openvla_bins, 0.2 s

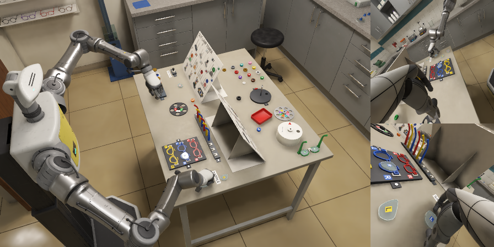R 97 311 1458, 7 66 74, 70 -57 44, 30, tips 14 19 122, 16 82 124, 7 47 80, -11 44 71. L -173 -152 1617, 7 67 74, -64 -54 55, 9, tips 17 -33 122, 18 -69 123, 7 -47 80, -11 -44 71. Base. Camera 1298, -7 -67 -74

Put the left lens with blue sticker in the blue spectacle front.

128 128 128 128 128 128 61 128 130 128 129 124 127 128 128 128 128 128 128 128 128 128 128 128 128 23 128 128 128 128 128 128 128 128 128 128 128 128 128 128 128
